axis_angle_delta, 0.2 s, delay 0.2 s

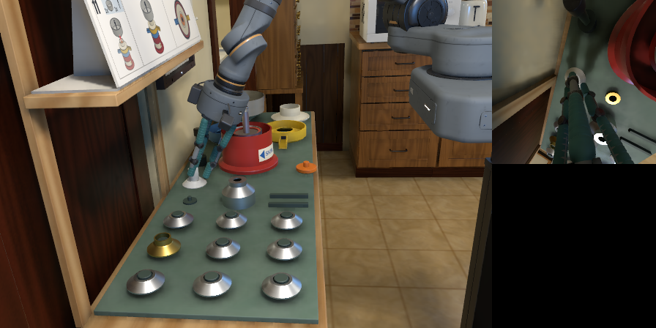R 621 16 46, 41 0 -91, -46 -86 -20, 27. Camera 374 932 434, 14 -92 -38, -99 -12 -6

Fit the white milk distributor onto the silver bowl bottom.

position: 0.0 0.0 0.7; gripper: 1.9
